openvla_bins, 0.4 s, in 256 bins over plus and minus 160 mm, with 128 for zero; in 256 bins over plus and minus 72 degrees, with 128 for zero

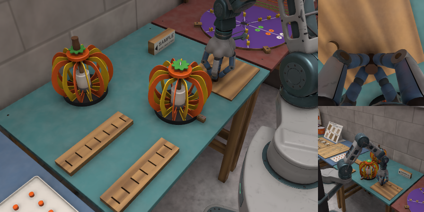R 220 -129 1164, -1 73 68, -35 64 -69, 18, tips 0 -18 158, 19 0 158, 0 19 158, -18 0 158. Base. Camera 748, 1 -73 -69

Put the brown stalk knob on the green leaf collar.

128 126 126 128 128 128 1 128 136 124 115 128 120 128 115 120 141 128 120 128 128 128
